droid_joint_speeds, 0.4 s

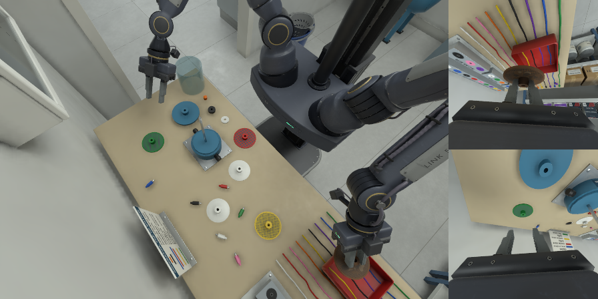R joints 35 20 23 106 6 22 -55, 539 -279 152, 57 30 -77, -47 88 0, 40. L joints 5 10 -16 121 -85 39 107, 403 467 142, 29 58 -77, -89 45 0, 21. Torso joints 515. Base. Camera 619 238 746, -22 -33 -92, -79 62 -3

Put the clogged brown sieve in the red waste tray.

[0.00, 0.00, 0.00, 0.00, 0.00, 0.00, -0.01, 0.64, 0.39, 0.36, -0.11, -0.27, -0.15, -0.22, 0.30, 1.00, 0.002, 0.000, 0.000, 0.000]
